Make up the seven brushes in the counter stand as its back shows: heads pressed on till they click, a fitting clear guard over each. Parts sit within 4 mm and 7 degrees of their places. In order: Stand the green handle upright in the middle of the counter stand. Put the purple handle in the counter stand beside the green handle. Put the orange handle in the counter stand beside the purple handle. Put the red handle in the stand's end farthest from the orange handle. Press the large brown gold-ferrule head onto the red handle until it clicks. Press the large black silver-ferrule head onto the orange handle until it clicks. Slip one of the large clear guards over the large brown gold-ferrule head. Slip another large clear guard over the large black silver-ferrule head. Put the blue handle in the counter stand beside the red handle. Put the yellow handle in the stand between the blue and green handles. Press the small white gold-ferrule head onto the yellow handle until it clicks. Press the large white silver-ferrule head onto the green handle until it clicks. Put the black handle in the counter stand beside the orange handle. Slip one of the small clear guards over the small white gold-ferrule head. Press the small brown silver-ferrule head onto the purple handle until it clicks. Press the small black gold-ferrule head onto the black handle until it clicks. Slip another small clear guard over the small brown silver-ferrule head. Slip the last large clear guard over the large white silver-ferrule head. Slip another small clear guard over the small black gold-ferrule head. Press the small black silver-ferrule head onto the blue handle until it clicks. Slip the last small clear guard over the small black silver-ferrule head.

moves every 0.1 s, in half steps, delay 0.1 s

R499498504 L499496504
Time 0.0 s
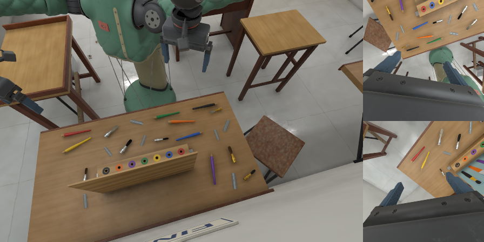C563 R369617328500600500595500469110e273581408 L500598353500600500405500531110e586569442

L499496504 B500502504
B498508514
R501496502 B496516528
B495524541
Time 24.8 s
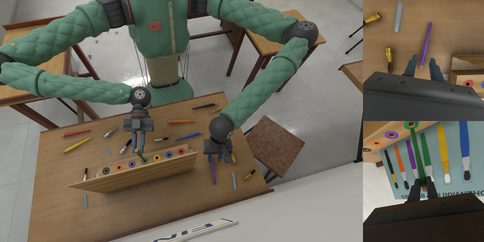C563 R455658301500531405600500500016e334611367 L532689302501596472400500496032e615613410

R502498502500500500500
hold
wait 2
R500500502 L500500502
R502506504500498502500 L502506502
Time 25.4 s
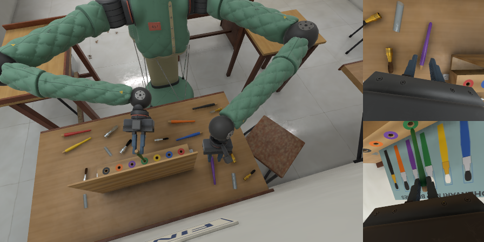C563 R455658300499531405600500499016e334611367 L532689302502596472400500496032e615613410

R502522504 L502522502
R502536502e516520488 L502536502
R502542502e514522488 L500542502
R502540502e516522488 L500536502
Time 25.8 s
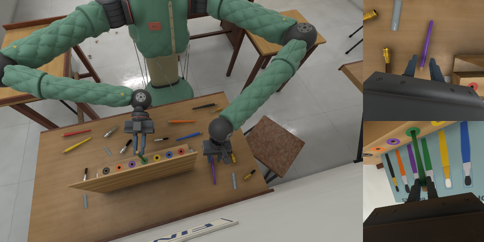C563 R455663300500531405600500500016e334613366 L532693302501596472400500496032e615616410

R500530504 L500520504
R500512504 L500504504
R502502504
L502498502
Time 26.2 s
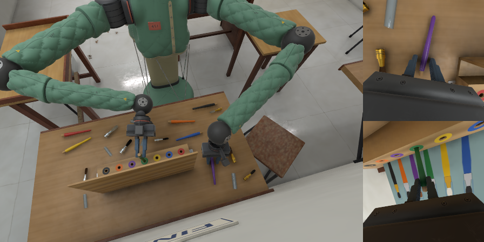C563 R455669300500531405600500500016e335616365 L532699302501596472400500496032e615618409

hold
hold
L500498502500500500468
hold
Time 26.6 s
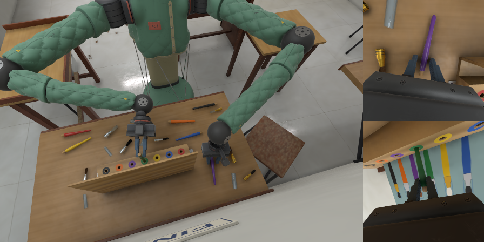C563 R455669300500531405600501500016e335616365 L532699302502596472400500496032e615618409

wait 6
R502496502500500500500
hold
hold
hold
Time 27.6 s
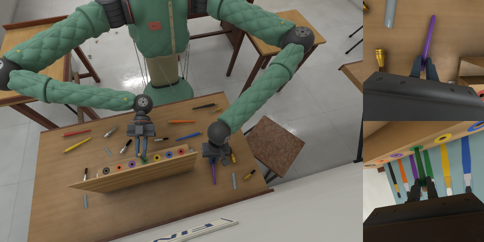C563 R455669300500531405600500500016e335616365 L532699302501596472400500496014e615618409

R500496504500500500517
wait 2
R502496502
R502498502 L502496504
R502498506 L502494504
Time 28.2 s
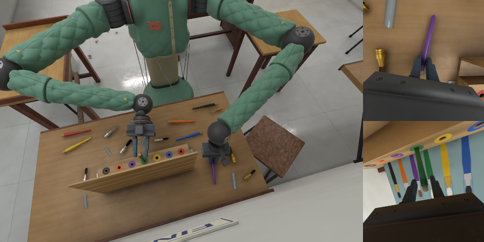C563 R455669300500531405600500500033e335616365 L532699302502596472400500496014e615618409

R502498514 L502486508500502498500
R498498526502498502500 L498472516500506494500
R491500538504494506500 L493462530500512490500
R475500542508488510500e468488523 L487456544502518484500
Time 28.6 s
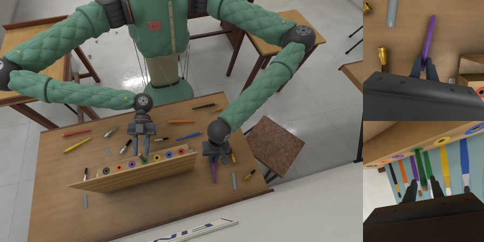C563 R455670303500532405600501501033e334617366 L532697303503596472400502498014e615617410

R461502541514482516500e447484539 L481458552502524478500
R451502535516476518500e429486555 L475458552502528474500
R445506529518474520500 L473464548504528474500
R442504527518474520500 L471464543504528476500e470462483
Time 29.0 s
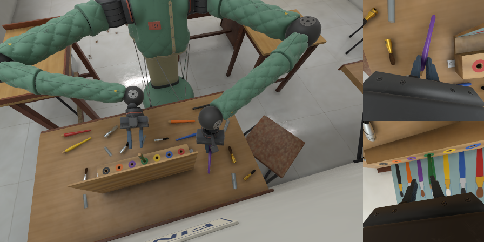C563 R446671312510542410598512516033e318613379 L527687314514595471403520517014e614606410

R440504527518474520500 L469466539504528476500
R438502527518472520500 L467466533504528474500
R434502525516472520500 L460468529506528474500
R430502523516470520500e435504583 L456468525506528474500
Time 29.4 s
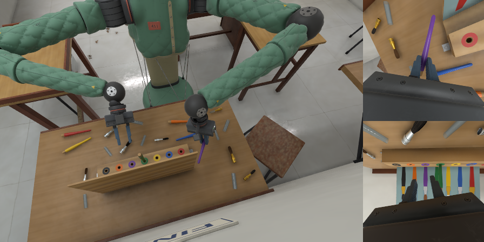C563 R435672316519554418591521535033e306613391 L522681321524592470412534534014e609599408

R430502523516470520500e443506579 L456468521506528474500
R430500521516472518500 L456470517506526474500
R430502521516472518500 L454470515506526474500
R428504521516470518500e457538573 L450474511506526474500e427468467
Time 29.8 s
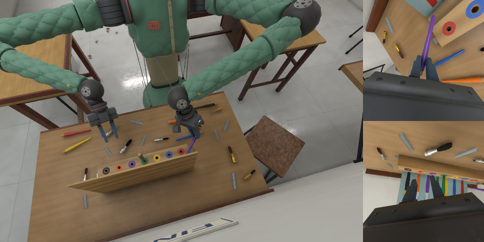C563 R420673321527566430578528556033e291615410 L512675325535588468430548553014e598590402

R426502519516468518500 L448470507508526474500e423466469
R424504519516468516500 L446472503508526474500e423472469
R426504519514468516500 L448474499508526474500e421476469
R428504519514468516500 L448478497508526474500e417480469
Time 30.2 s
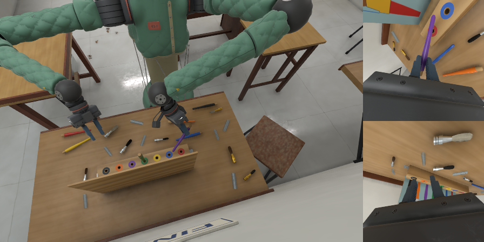C563 R403675325533577446559528575033e283624427 L500670326545582464452556567014e584582397

R426504519514468516500 L444476495508526474500e413480471
R426506519516466516500 L444476493508526472500e412482474
R428508519516466514500 L444478489508524472500e410486476
R430510517514468512500 L446482485508524474500e410488478
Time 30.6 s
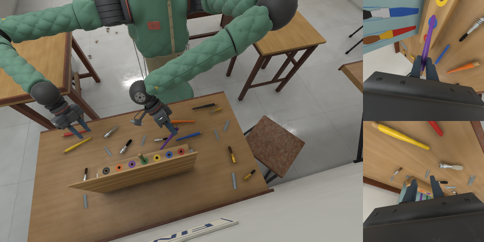C563 R385677329535587465533523591033e278630439 L487665325555573459481559579014e563574391

R430510517514468512500 L444482483510524474500
R432510517514466514500 L444482483510524472500
R434514519514466512500 L444484481510524472500
R436516517514466512500 L446486479510524472500
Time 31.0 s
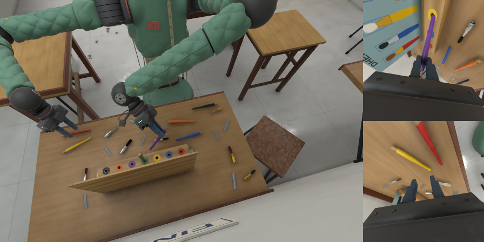C563 R372679331534592481512516598033e277632443 L476662321560565454504555583014e550572389

R438516517514468510500 L448488477510522472500e410500490
R442518517516468510500 L448488475509522470500e406502492
R450522517514472508500 L448490475509522470500e408508492
R468520513508480506500 L452492473510522472500e416512493
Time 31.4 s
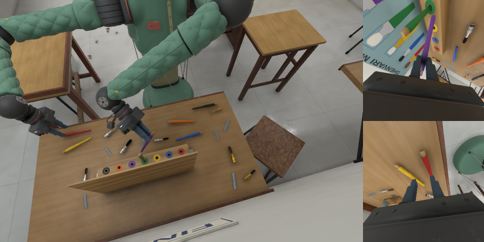C563 R358684335530595499487505599033e277633444 L464660315565555448529545585014e532570388

R482516510506488504500 L454492473512522472500e418512495
R494510506 L455494471511522470500
L457496471509520470500
L457500469509520470500e436540489
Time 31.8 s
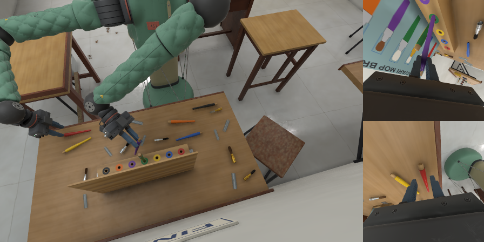C563 R353688336527596507476500597033e277632443 L452659308568544441553527581014e513571388

L459502467509520470500e452554483
L467504467510518472500e456554483
L473506468510516474500e462552485
L486506474506512480500e474546486
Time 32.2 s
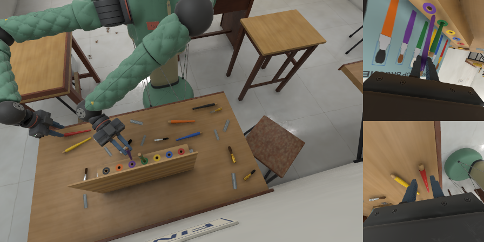C563 R353688336527596507477500597033e277632443 L445660301568535436566510575014e507577386

L496506484504508488500e486540488
L502502492
L504500498
hold
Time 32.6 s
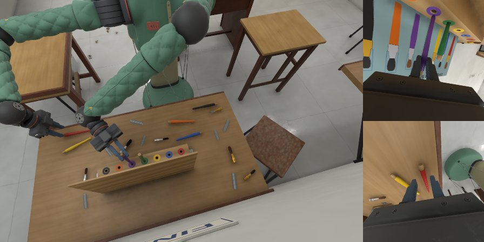C563 R353688336527596507477500597033e277633443 L443662297567530433571500571014e505582384

hold
hold
hold
L502496502
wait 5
R500496502 L500496502
hold
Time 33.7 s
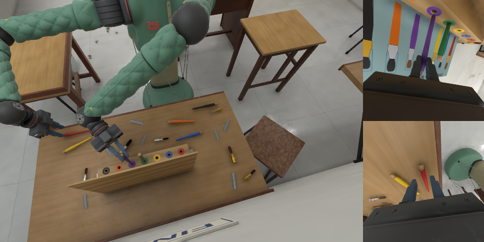C563 R353688336527596507477500597033e277633443 L443662296567530433571500571014e505582384

hold
hold
L502502504e494528490
L502508502e502538486
L502522502e506554482
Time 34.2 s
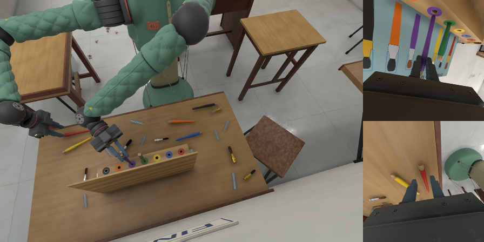C563 R353688336527596507477500597033e277633443 L443662297567530433571500571014e506583384

L500532502e498556484
L500542502
L500538502
L500526504500502500500
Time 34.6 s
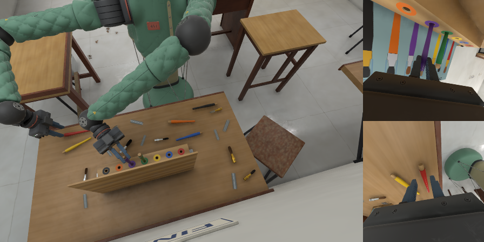C563 R353688336527596507477500597033e277633443 L443669296567531433571500571014e507591381

L502510504
L502502504
hold
L502500502
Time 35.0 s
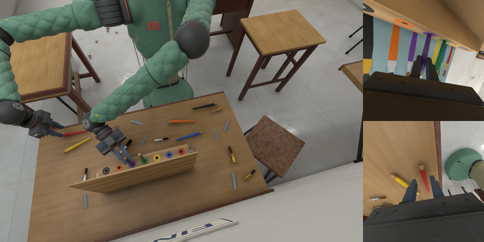C563 R353688336527596507477500597033e277633443 L443673296567530432571500570014e507593380

hold
L502496502500500500500
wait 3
L502496504500500500518
hold
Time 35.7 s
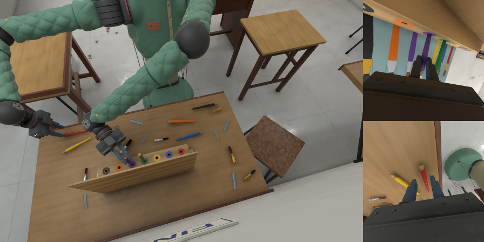C563 R353688336527596507477500597033e277633443 L443673296567530432571500570014e507593380

hold
hold
L500498502
L500498504
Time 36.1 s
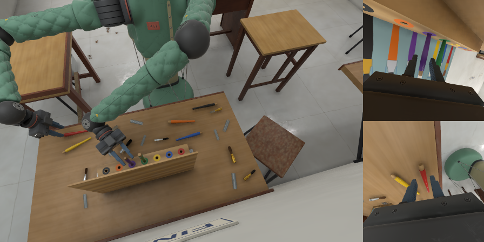C563 R353688336527596507477500597033e277633443 L443673296567530432571500570032e507593380

L498500506
L492498518500498502500
L485498534502496504500
L489500552504492512500
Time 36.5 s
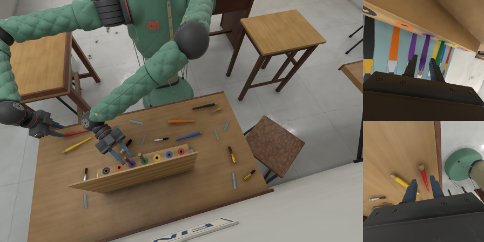C563 R353688336527596507477500597033e277633443 L441673299567531433571500571032e507593380

L503504564506488520503
L519504572508484526500e540514491
L533504571508480528500e552516491
L545504569511478530500e562512493
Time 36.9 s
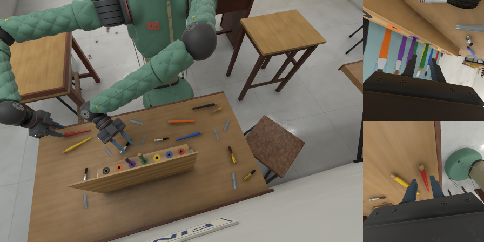C563 R353688336527596507477500597033e277633443 L442675312567545441563507577035e513594379

L551506565510476528500e556490501
L557504565510474528500e548464509
L561502563510474528500e554464511
L569504563512474528500e562464515
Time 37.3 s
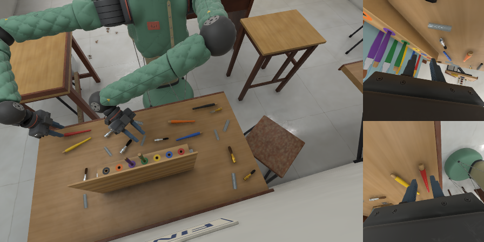C563 R353688336527596507477500597033e277632443 L453676326565562456547512587035e527590380

L571508559512472526500e566474515
L571508557512472524500e578498511
L569510555512472524500e590520506
L569514555514470524500e594534506
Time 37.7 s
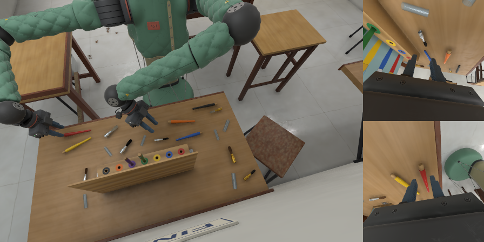C563 R353688336527596507477500597033e277633443 L468678338559577474527512595035e544583384

L567516555514470522500e592534510
L561522555514470520500e582538511
L553524551512472518500
L541526541510478514500
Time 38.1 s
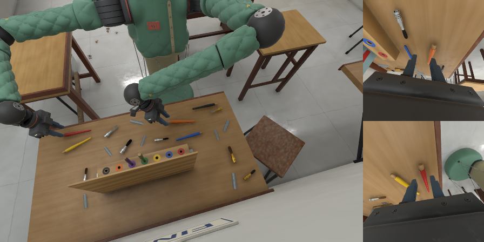C563 R353688336527596507477500597033e277633443 L481683349549587494505505600035e565588387

L529526530508486510500
L514516516
L506508508502496502500
L502502504500498500500
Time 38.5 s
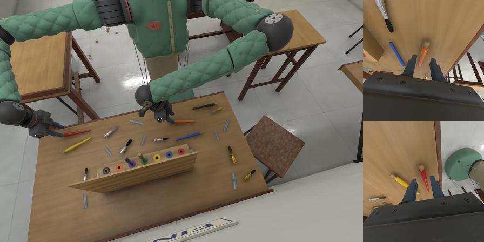C563 R353688336527596507477500597033e277633444 L486688354544590502496500600035e575594389

hold
hold
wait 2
L500500502
L500506502
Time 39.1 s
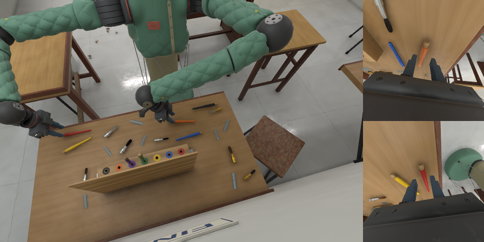C563 R353688336527596507477500597033e277633443 L486688354544590502495500600035e575594389

L502520502
L502536502
L502540502e486526488
L500534502
